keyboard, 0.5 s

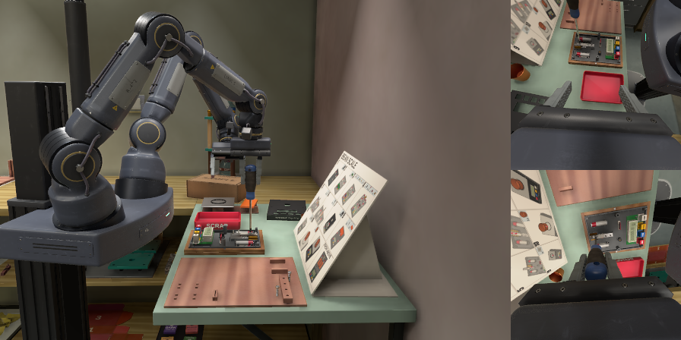R -11 256 1150, 0 100 1, -100 0 3, 33. L -92 285 1375, 3 71 -71, -100 0 -4, 90. Base. Camera 443, 0 19 98, 100 -1 0

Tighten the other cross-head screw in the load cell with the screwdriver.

R> r7 w1 e24 x33
